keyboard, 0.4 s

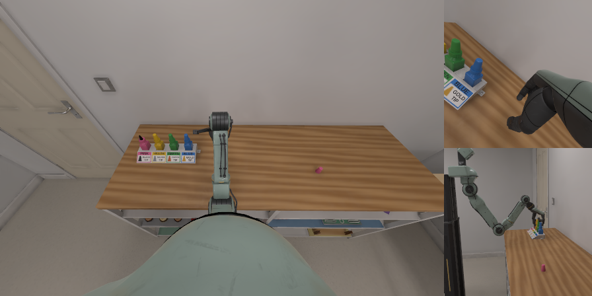R -39 588 546, 0 100 0, -9 0 100, 29, tips 19 23 149, 19 89 150, 8 53 89, -13 49 80. Base. Head 5 50. Camera 758, 0 77 64, 100 0 0

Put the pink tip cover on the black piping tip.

> d96 f13 s16 e4 x1
